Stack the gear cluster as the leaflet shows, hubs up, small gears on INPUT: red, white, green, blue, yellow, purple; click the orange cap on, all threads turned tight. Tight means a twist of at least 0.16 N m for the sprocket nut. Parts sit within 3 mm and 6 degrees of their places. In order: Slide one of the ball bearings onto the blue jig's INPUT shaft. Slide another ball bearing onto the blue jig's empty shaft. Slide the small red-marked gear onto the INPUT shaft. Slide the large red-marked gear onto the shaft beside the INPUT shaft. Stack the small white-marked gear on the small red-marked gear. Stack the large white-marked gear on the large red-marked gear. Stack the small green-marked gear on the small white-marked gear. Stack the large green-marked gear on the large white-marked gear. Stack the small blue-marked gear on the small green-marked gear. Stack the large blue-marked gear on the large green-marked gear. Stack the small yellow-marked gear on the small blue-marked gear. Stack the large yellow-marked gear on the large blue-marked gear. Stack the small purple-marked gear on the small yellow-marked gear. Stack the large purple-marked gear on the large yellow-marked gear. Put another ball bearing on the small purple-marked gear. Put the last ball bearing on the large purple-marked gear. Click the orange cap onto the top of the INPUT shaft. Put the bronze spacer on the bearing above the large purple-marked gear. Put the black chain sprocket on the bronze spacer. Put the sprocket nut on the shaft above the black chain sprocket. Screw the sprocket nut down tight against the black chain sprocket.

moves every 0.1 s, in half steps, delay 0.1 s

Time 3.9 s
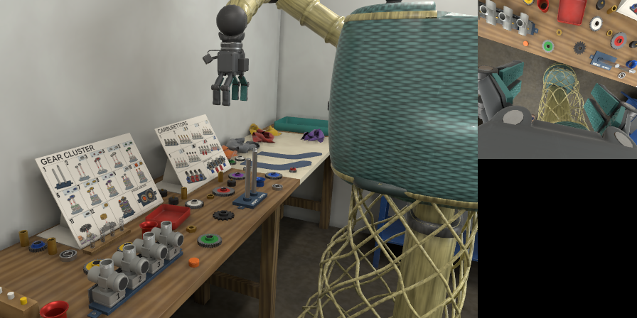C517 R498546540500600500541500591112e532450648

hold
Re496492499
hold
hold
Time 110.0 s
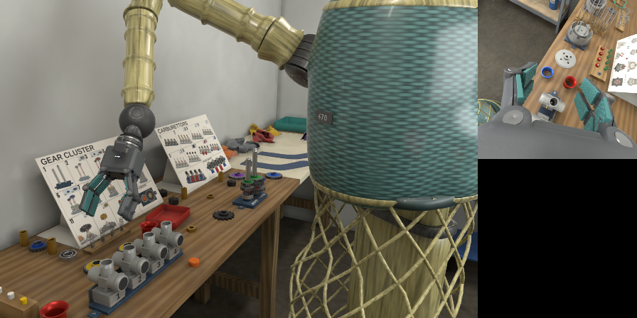C517 R431593451481572434404500527079e445460571

R502498502 B500500440
B500500449
B500500463
B500500481
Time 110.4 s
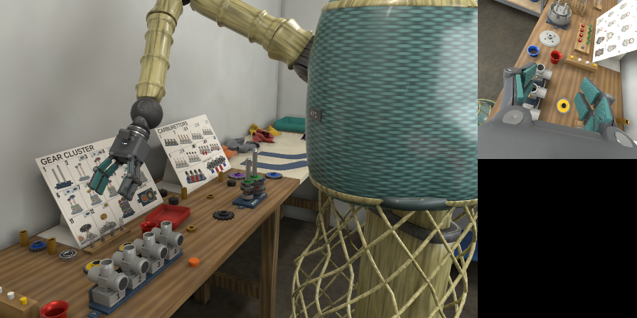C517 R425592480471572437409500542079e457460594

R499502494
hold
hold
hold
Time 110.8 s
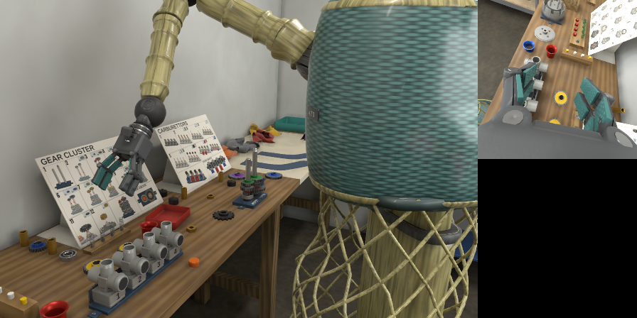C517 R424593483469572438410500544079e458460595

hold
hold
hold
R494498501500504500475
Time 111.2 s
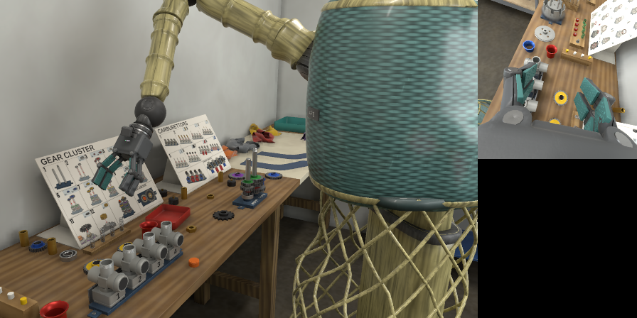C517 R425593483469572438410500544079e458460595

R484498504500510500500
R467498511500520500500
R453496513500528500500
R444496515500534500500
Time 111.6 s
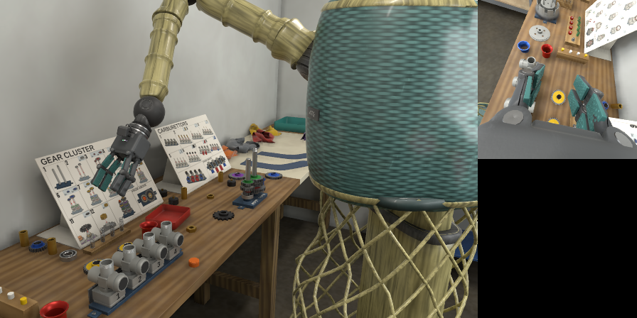C517 R419592485463572442416500554054e458458593

R440496517500538500500
R438494519500540500500
R438494519502540500500
R436494520502538502500e495484456
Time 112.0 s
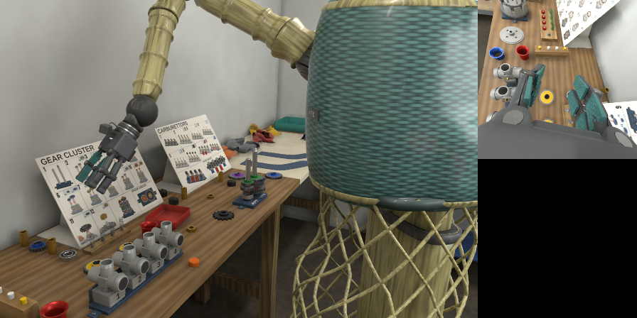C517 R406591489449572454434501575054e457454584

R438494517500538502500
R438494519500540500500
R438494519500540500500
R438494517502538502500
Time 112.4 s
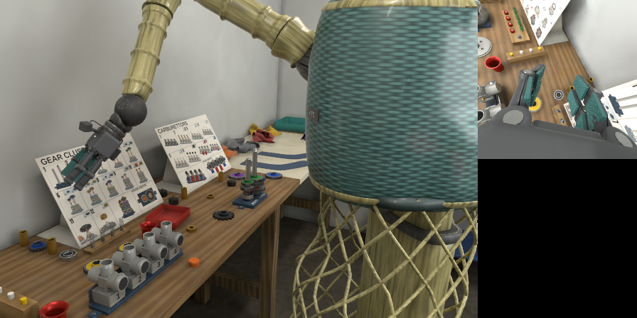C517 R392590493438572470458501591054e456452575

R438494519502538502500
R440494519500540500500e495492440
R440494519500540500500e493496440
R438496519502538500500e494498436
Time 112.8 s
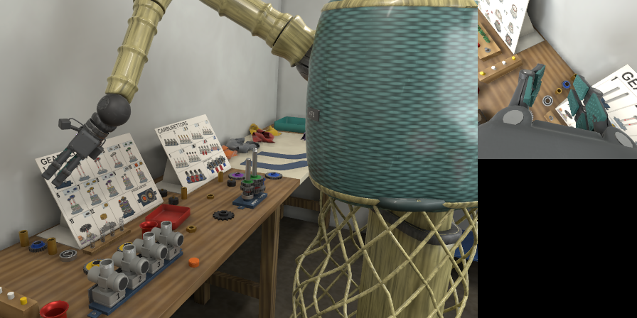C517 R379589498432572490486501599054e455450562

R438496519502538502500e494500434
R440496517500538502500e493506438
R440494517500538500500e491512443
R440498521500540500500e488520449
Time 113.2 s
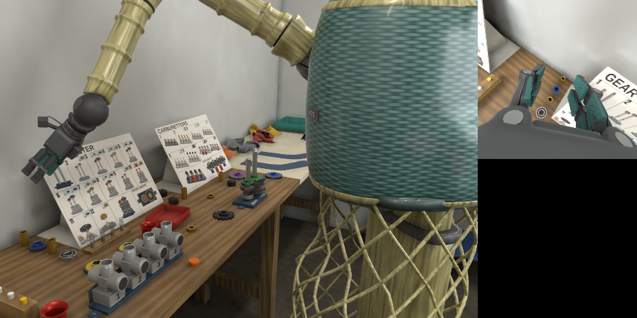C517 R365588502431572509514501599054e453451549

R442506521502538500500e483532456
R450526516502532500500e478546461
R459546512500526500500
R477574508500516502500
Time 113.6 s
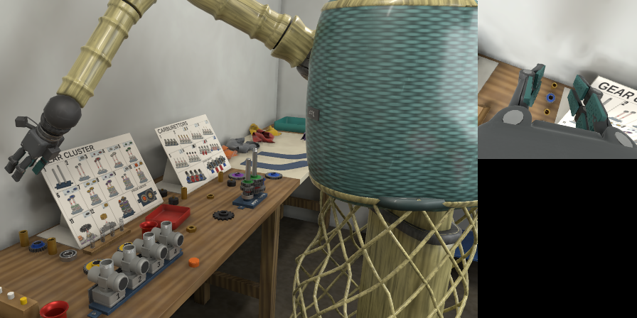C517 R354592506437573527539500592054e448461541

R490596503500506502500
R500610500
R502610498
R502604498
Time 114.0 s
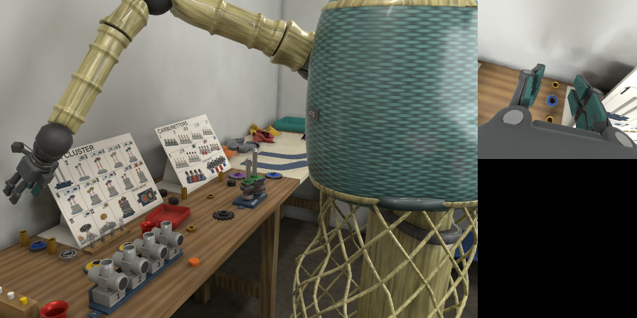C517 R351613507438572531544500590054e442478535

R502594498
R502576500
R502560500
R502538500
